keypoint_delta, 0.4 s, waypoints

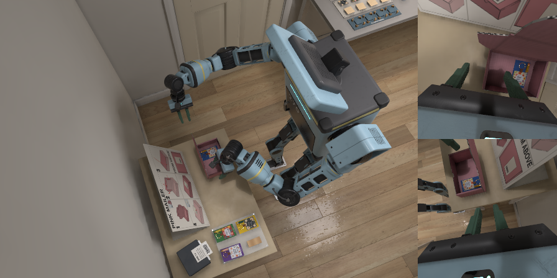R -193 1400 689, 17 86 -49, -94 -1 -34, 26. L -33 1466 447, -33 94 -12, -33 1 94, 77. Base. Camera 1576, -5 92 38, 100 5 0

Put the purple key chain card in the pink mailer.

R500500500 L555506342499499502495499501 B500500500
